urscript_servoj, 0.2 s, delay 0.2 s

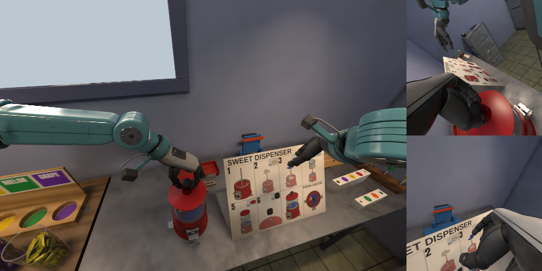R joints 110 70 -89 140 60 -92 122, 449 -271 313, 29 29 -91, 70 -72 0, 29, tips 16 17 124, 15 78 126, 7 44 74. L joints 116 38 -111 116 107 -40 -12, 413 49 238, 0 0 -100, -15 99 0, 25, tips 15 -24 125, 23 -62 127, 4 -65 125. Torso joints 306. Base. Camera 156 0 598, 82 0 -58, 0 -100 0
servoj([1.9192, 1.2197, -1.5499, 2.4478, 1.0426, -1.6113, 2.1303]) # right
rq_move(178) # right
set_thumb([0.016, 0.017, 0.124]) # right
set_index([0.015, 0.078, 0.126]) # right
set_middle([0.007, 0.044, 0.074]) # right
servoj([2.0224, 0.6694, -1.9301, 2.0185, 1.8742, -0.6894, -0.2150]) # left
rq_move(190) # left
set_thumb([0.015, -0.024, 0.125]) # left
set_index([0.023, -0.062, 0.127]) # left
set_middle([0.004, -0.065, 0.125]) # left
set_torso([0.306])
set_base([0.000, 0.000, 0.0000])

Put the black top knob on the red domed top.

rq_move(177) # right
set_thumb([0.015, 0.017, 0.124]) # right
servoj([2.0194, 0.6685, -1.9324, 2.0181, 1.8714, -0.6882, -0.2162]) # left
rq_move(167) # left
set_thumb([0.015, -0.019, 0.124]) # left
set_index([0.023, -0.069, 0.126]) # left
set_middle([0.004, -0.071, 0.125]) # left
